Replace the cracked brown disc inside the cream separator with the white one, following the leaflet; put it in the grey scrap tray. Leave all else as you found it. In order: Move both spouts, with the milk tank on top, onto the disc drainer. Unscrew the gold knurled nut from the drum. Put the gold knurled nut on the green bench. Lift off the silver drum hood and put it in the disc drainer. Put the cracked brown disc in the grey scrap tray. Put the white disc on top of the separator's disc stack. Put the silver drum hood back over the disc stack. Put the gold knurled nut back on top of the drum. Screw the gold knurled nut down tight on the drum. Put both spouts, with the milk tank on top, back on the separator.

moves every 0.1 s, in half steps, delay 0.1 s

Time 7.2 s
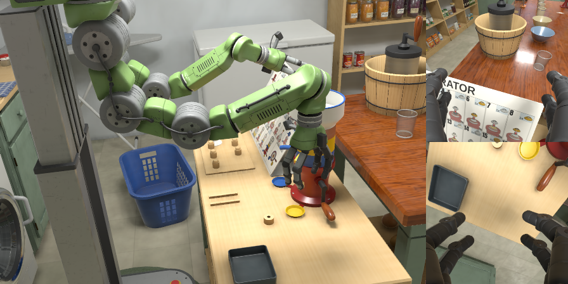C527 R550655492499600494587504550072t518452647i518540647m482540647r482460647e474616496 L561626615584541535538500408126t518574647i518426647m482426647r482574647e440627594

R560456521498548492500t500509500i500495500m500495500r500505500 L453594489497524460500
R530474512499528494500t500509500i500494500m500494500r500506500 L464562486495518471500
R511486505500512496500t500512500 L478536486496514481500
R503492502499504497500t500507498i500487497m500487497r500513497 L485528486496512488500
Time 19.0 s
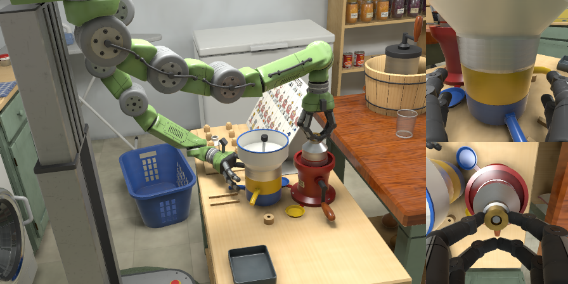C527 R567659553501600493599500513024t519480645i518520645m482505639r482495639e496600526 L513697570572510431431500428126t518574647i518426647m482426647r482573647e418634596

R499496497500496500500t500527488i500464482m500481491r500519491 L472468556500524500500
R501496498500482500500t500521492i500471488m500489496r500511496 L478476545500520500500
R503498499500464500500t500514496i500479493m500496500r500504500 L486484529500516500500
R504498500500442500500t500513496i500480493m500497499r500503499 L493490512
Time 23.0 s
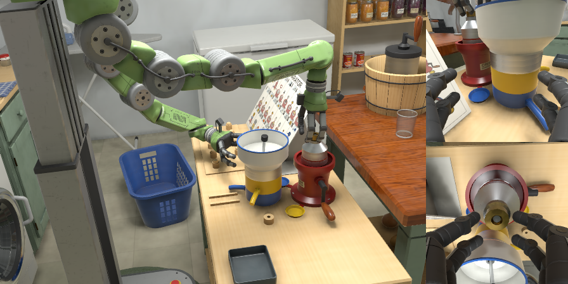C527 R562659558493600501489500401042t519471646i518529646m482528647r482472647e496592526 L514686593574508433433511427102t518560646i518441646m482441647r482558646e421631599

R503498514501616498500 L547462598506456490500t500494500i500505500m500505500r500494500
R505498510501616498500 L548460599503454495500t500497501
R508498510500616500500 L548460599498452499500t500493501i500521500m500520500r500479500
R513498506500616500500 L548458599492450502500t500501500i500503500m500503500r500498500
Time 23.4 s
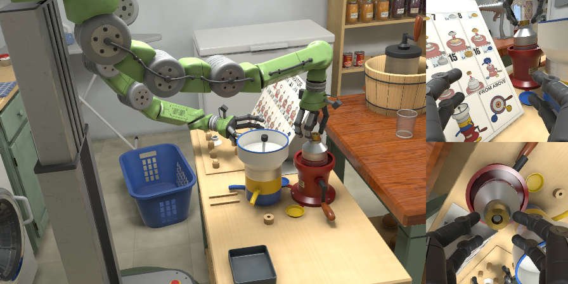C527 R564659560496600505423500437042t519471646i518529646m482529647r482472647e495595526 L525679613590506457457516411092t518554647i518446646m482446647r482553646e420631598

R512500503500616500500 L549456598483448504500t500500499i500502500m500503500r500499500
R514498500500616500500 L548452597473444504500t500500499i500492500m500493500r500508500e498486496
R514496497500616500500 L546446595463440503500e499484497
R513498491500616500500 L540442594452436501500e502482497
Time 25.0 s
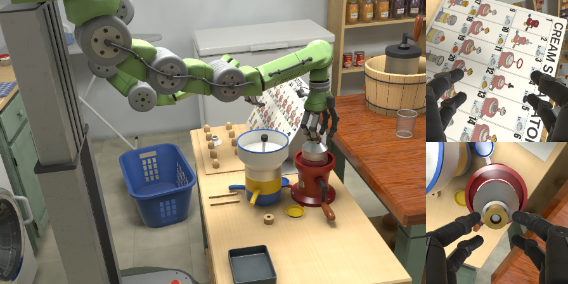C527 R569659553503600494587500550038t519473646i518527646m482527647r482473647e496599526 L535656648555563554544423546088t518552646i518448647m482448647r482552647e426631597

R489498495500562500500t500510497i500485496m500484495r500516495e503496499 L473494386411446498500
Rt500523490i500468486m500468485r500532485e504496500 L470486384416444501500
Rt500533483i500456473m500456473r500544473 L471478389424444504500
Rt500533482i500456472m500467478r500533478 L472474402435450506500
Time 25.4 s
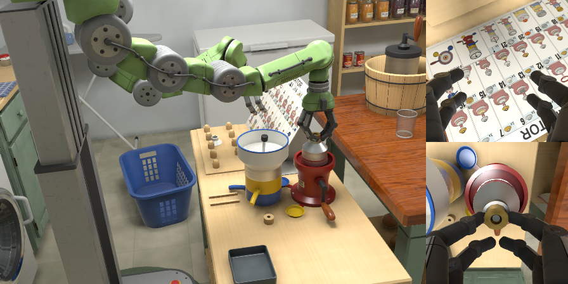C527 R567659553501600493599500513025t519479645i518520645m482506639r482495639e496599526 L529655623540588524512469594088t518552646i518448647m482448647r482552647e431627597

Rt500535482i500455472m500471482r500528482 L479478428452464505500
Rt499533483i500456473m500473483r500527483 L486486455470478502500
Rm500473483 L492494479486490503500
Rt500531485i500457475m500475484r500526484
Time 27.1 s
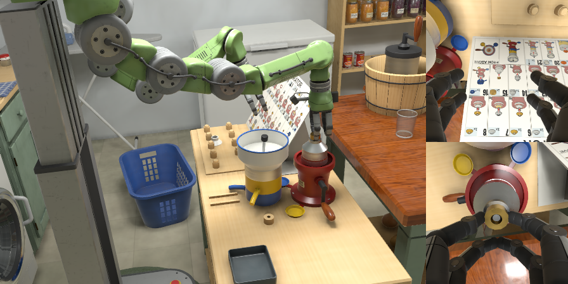C527 R571659558506600501483500598025t519479646i518520646m482505641r482495641e496597526 L525652609533594504488500599088t518552646i518448647m482448647r482552647e434624597

R490498512501384498500t499523491i500468485m500484492e501500498
R486498510501384498500e501502498
R486496508500384500500r500515492e503496499 L497498498
R485498505500384500500t500522491i500469485m500485492e506492502
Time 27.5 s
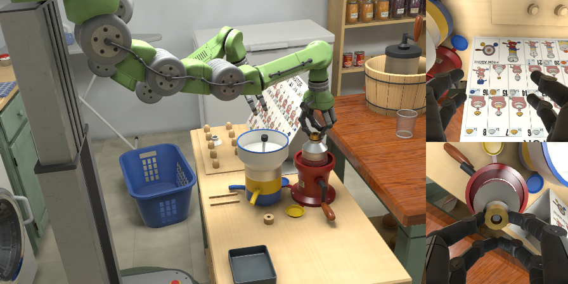C527 R569658561504600506413500549025t518480646i518520646m482505641r482495641e495598526 L525652609533594504488500599088t518552646i518448647m482448647r482552647e434624597

R482498503500384500500t500521491i500470486m500486492r500513493
R482498498500384500500t500519492i500471487m500488493r500512493
R482498495500384500500i500472488m500489494r500511494
R482498491500384500500t500518493
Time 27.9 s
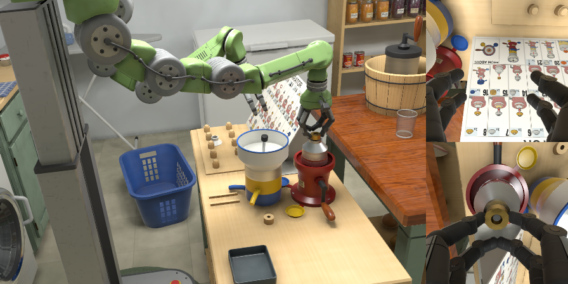C527 R565658561498600506407500463025t518480646i518520646m482506641r482495641e495596526 L525652609533594504488500599088t518552646i518448647m482448647r482552647e434624597

R484498488500384500500i500473489r500511495
R487498487500384500500
R491498485500384500500
R495498482500384500500m500490495r500510495
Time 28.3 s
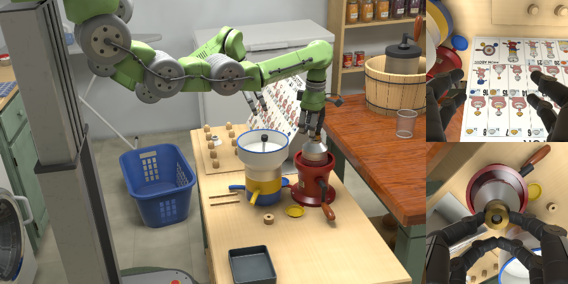C527 R563658559494600503459500409025t519480646i518521646m482506641r482494641e495594526 L525652609533594504488500599088t518552646i518448647m482448647r482552647e434624597

R497498482500384500500t500517493i499475489m500491495
R499498483500382500500t500508497i500487496m500495498r500505498
R504498483500384500500t500499500i500500501m500499500r500500501
R503498488500414500500i500501500m500501500r500499500
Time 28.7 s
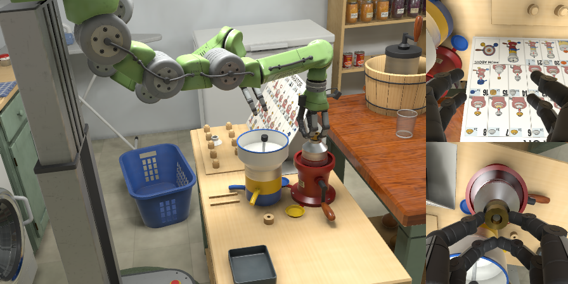C527 R563658555494600497545500411026t519479646i518521646m482506642r482494642e496591526 L525652609533594504488500599088t518552646i518448647m482448647r482552647e434624597

R499498494500462500500t500499500i500502500m500501500r500499500
Rt500499499i500502499m500502499r500498499
Rt500497500i500503500m500503500r500497500
Rt500493500i500507500m500515503r500485503
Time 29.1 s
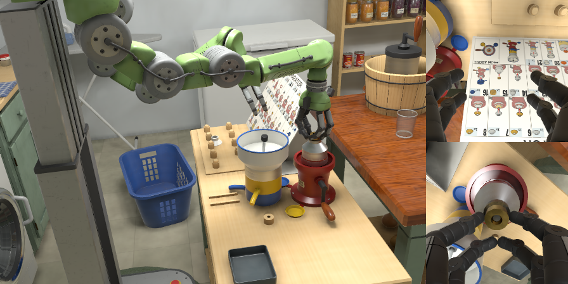C527 R563658554495600495568500427031t519477646i518524646m482508642r482492642e496589526 L525652609533594504488500599088t518552646i518448647m482448647r482552647e434624597

R497498498500504500500t500494501i500506500m500517504r500483504
R496498502500540500500t500497500i500503500m500515503r500485503
R492498509500586500500m500509502r500491502
R491498514500610500500r500495501
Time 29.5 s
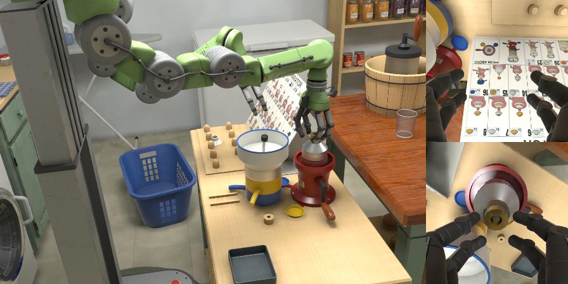C527 R563658555493600497541500409042t519471646i518529646m482526646r482474646e496590526 L525652609533594504488500599088t518552646i518448647m482448647r482552647e434624597

R493498515500616500500m500503501
R499498513500616500500r500498500
R501498513501616498500
R504498512501614498500
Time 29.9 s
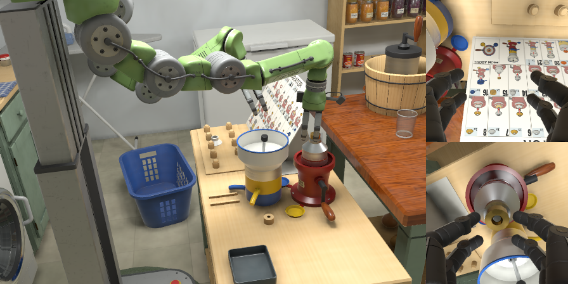C527 R563658559493600502465500406042t519471646i518529646m482528646r482472646e496593526 L525652609533594504488500599088t518552646i518448647m482448647r482552647e434624597

R505500510500616500500
R512498507500616500500
R513498506500616500500
R513498501500616500500
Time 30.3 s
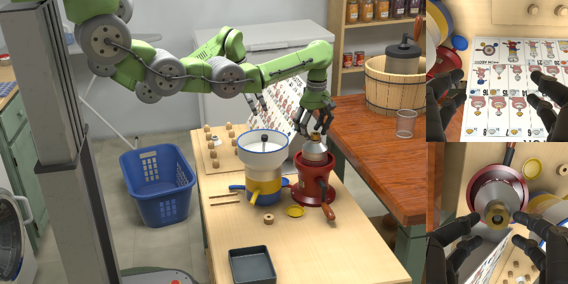C527 R566658561498600507402500478042t519471646i518529646m482529647r482471646e496597526 L525652609533594504488500599088t518552646i518448647m482448647r482552647e434624597

R513498499500616500500
R511498493500616500500
R511498490500616500500
R510498488500616500500
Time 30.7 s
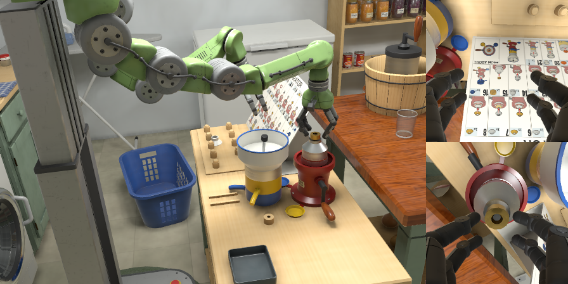C527 R569658560504600505422500562042t519471646i518529646m482529647r482471646e496598526 L525652609533594504488500599088t518552646i518448647m482448647r482552647e434624597

R509498486498616499500
R504498483498616499500
R500498481500616500500
R497498482501616498500
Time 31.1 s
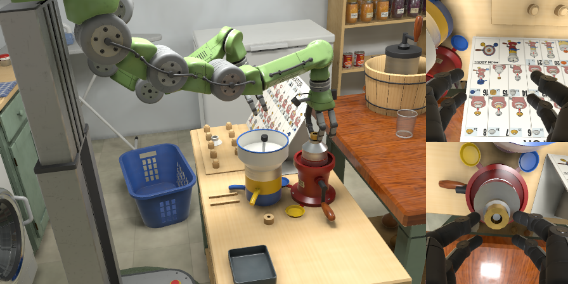C527 R571658558506600501487500599042t519471646i518529646m482529647r482471646e496598526 L525652609533594504488500599088t518552646i518448647m482448647r482552647e434624597

R493498481500616500500
R489498484500616500500
R487498487500616500500t500501500i500499500m500498500r500501500
R483498489500614500500t500506500i500493500m500493500r500507500
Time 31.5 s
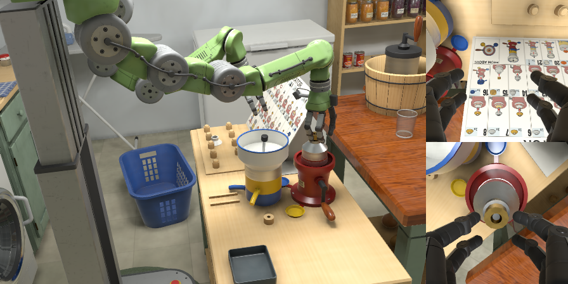C527 R569658554504600495577500564042t519471646i518529646m482528647r482471646e496599526 L525652609533594504488500599088t518552646i518448647m482448647r482552647e434624597

R482498491500612500500t500511500i500489500m500489500r500511500
R487498494500576500500t500502500i500496499m500496499r500504499
R495498497500528500500t500512496i500482494m500481493r500518494
Rt500524489i500466483m500466482r500533483
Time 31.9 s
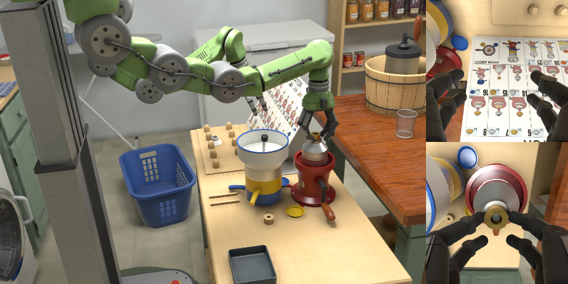C527 R567658553501600493599500514029t519477646i518522646m482520646r482479646e496599526 L525652609533594504488500599088t518552646i518448647m482448647r482552647e434624597

R497498498500500500500t500535481i500455471m500457472r500543472
Rt500533482i500456472m500472481r500529481
Rt500533483i500456473m500473483r500528482
R498496499500492500500t500532484i500457474m500475484r500527483
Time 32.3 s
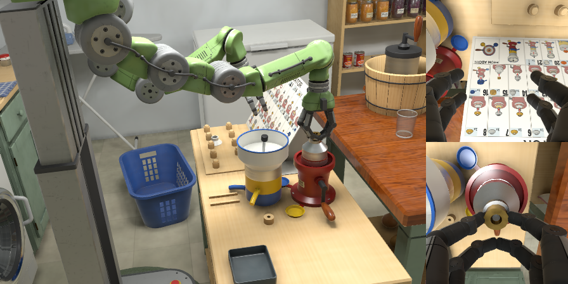C527 R567658553501600493599500513024t519480645i518519645m482504639r482494640e496599526 L525652609533594504488500599088t518552646i518448647m482448647r482552647e434624597

R504496500500450500500t500531485i500458476m500475485r500526484
R510496504500406500500t500530486i500459477m500476485r500525485
R510496506500388500500t500528487i500460478m500477486r500523486
R510498511500386500500t500527487i500462479m500479487r500522487
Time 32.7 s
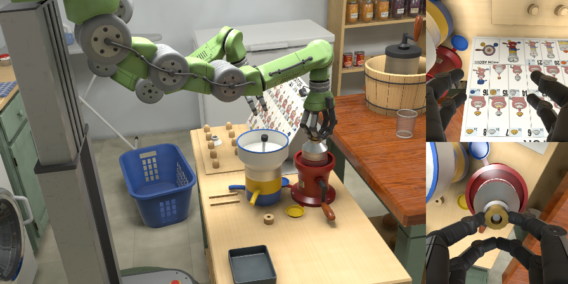C527 R570658554504600494575501566024t519480645i518520645m482504640r482494641e496599526 L525652609533594504488500599088t518552646i518448647m482448647r482552647e434624597

R506498513501384498500t500526488i500463481m500481488r500521488
R503496514503384499500t499525489i500465482m500482489r500519489
R499498513500384500500t499524490i500465483m500482490r500519490
R496498514500384500500i500466483m500483491r500518490
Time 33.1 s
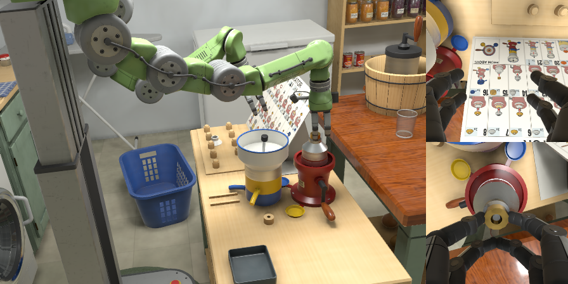C527 R571658557507600500508500600024t519480645i518520645m482504640r482494641e496599526 L525652609533594504488500599088t518552646i518448647m482448647r482552647e434624597

R491498514500384500500i500466484
R490498512500384500500t500523490i500467484m500484491r500517490
R486498510500384500500t500522491i500468485m500485492r500516491
R486498508500384500500i500469486r500515492
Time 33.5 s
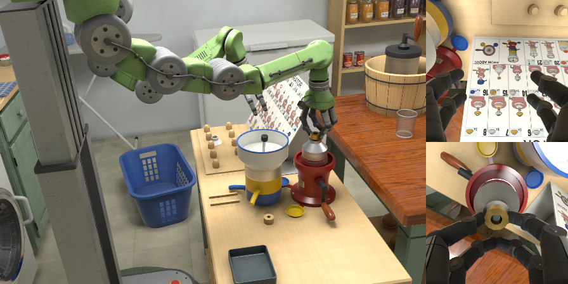C527 R569658561504600505420500560024t518479646i518520646m482504641r482494641e496597526 L525652609533594504488500599088t518552646i518448647m482448647r482552647e434624597

R483498504500384500500t500521491m500486492
R481498500500384500500
R482498495500384500500t500520492i500470486m500487493r500514493
R483498494502384501500
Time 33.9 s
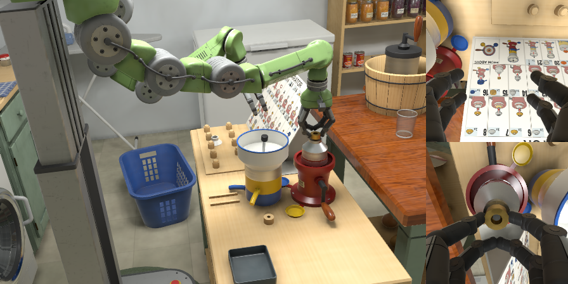C527 R566658561499600506401500487025t518480646i518520646m482504641r482494641e496596526 L525652609533594504488500599088t518552646i518448647m482448647r482552647e434624597

R485498490502382501500
R487498487501384498500i500470487
R488498485501384498500
R491498485500382500500
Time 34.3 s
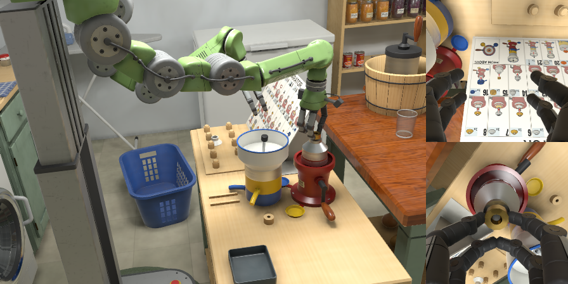C527 R563658559494600503457500410025t518479646i518520646m482504641r482494642e495593526 L525652609533594504488500599088t518552646i518448647m482448647r482552647e434624597

R495498482500384500500
R497498482500384500500t500515494i500477491m500491495r500510495
R502498482500384500500t500505499i500492498m500497499r500504499
R504498486500392500500t500499500i500501500m500501500r500499500
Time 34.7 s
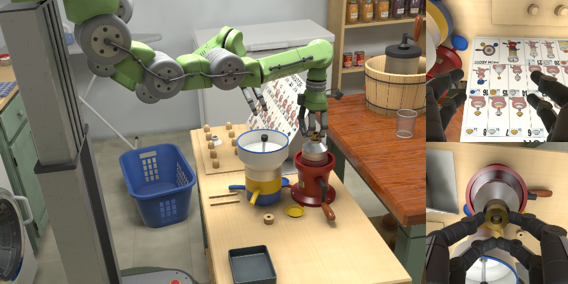C527 R563658556493600498533500406025t518479646i518520646m482505641r482494642e496590526 L525652609533594504488500599088t518552646i518448647m482448647r482552647e434624597

R501498491500432500500t500499500i500501500r500499500
R498500496t500499500i500502500m500501500r500498500
Rt500498500i500502500m500502500r500498500
Rt500494500i500505500m500508501r500492501
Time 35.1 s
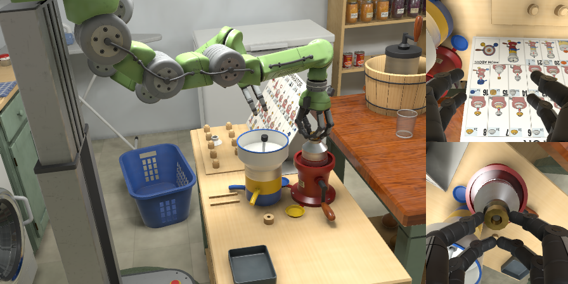C527 R563658554495600495568500427030t518477646i518523646m482507642r482491642e496588526 L525652609533594504488500599088t518552646i518448647m482448647r482552647e434624597

Rt500493500i500507500m500517503r500485503
R496498500500514500500t500496500i500505500m500517504r500484503
R494496506500558500500t500499500i500502500m500514503r500488502
R491496511500598500500m500508502r500493501
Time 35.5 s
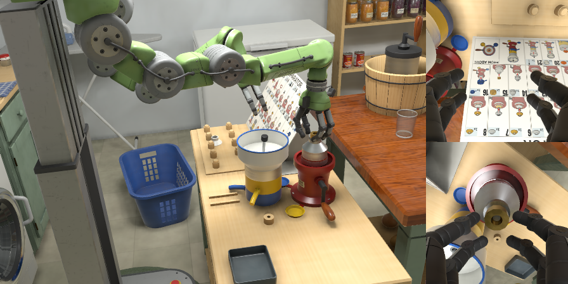C527 R563658555494600496552500415042t518471646i518529646m482524645r482475645e496589526 L525652609533594504488500599088t518552646i518448647m482448647r482552647e434624597

R493498512500614500500r500496501
R496500514500616500500m500502501
R500498514500616500500
R503498514500616500500
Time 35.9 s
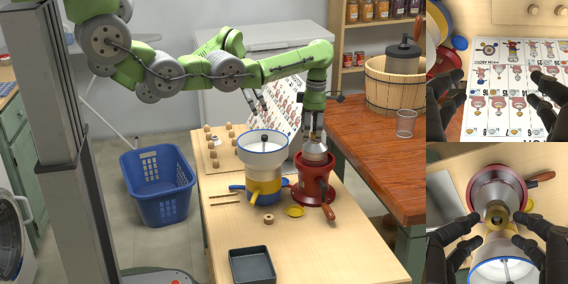C527 R563658558493600501478500402042t518471646i518529646m482528646r482472646e496592526 L525652609533594504488500599088t518552646i518448647m482448647r482552647e434624597

R505498510501616498500
R508498510500616500500
R510498506500616500500
R514496504498616499500
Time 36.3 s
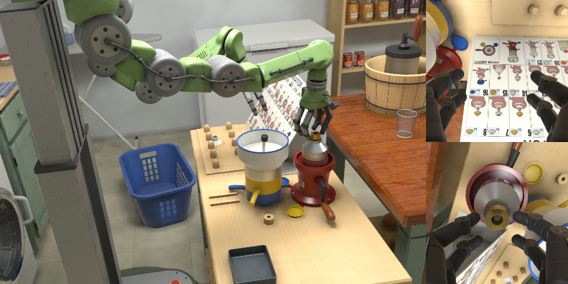C527 R565658561498600507406500465042t518471646i518529646m482529647r482472646e496596526 L525652609533594504488500599088t518552646i518448647m482448647r482552647e434624597

R512500500500616500500
R514498497501616498500
R513500491500616500500
R511496490500616500500
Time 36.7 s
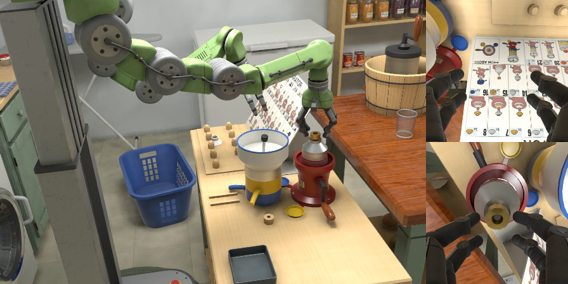C527 R569658561503600506414500551042t518471646i518529646m482529647r482472646e496598526 L525652609533594504488500599088t518552646i518448647m482448647r482552647e434624597

R509498486500616500500
R505498484500616500500
R502498482500616500500
R499498483500616500500
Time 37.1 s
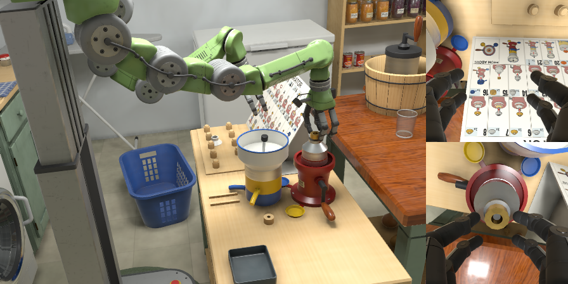C527 R571658558506600502475500597042t518471646i518529646m482529647r482472646e496598526 L525652609533594504488500599088t518552646i518448647m482448647r482552647e434624597

R495498482498616499500
R492498483498616499500
R488498485500616500500
R487498487500614500500t500503500i500497500m500496500r500503500
